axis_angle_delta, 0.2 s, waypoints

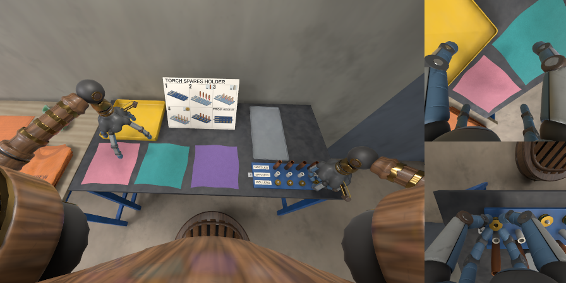R 364 -516 46, 0 0 -100, 71 71 0, 23, tips 0 -21 178, 23 0 178, 0 22 178, -21 0 178. L 528 441 168, 0 0 -100, 0 -100 0, 195, tips 0 110 179, 110 0 179, 0 -110 179, -110 0 179. Base. Camera 102 2 848, 51 2 -86, 3 -100 0

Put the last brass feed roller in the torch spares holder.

right position: 0.0 0.1 -0.4; rotation: -0.24 -0.95 0.19 0.1; gripper: 0.9; thumb: 0.0 0.9 -0.5; index: -1.4 0.1 -0.7; middle: 0.1 -1.4 -0.7; ring: 1.4 -0.1 -0.8
left position: 0.0 0.0 0.0; rotation: -0.30 -0.95 -0.03 0.1
base: 0.0 0.0 0.0
